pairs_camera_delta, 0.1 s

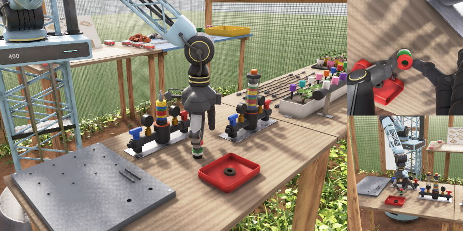R 76 73 924, 1 93 38, 23 -37 90, 27, tips 0 -27 175, 30 108 170, 0 24 178, -30 106 171. Camera 459, -2 -93 -37

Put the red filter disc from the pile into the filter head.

position x=-4 y=-38 z=-13 rotation rx=-0.1 ry=-4.2 rz=-1.7 grip=-14 thumb thumb_x=+0 thumb_y=+7 thumb_z=-2 index index_x=+0 index_y=-2 index_z=+1 middle middle_x=+0 middle_y=-12 middle_z=-3 ring ring_x=+0 ring_y=-5 ring_z=+3
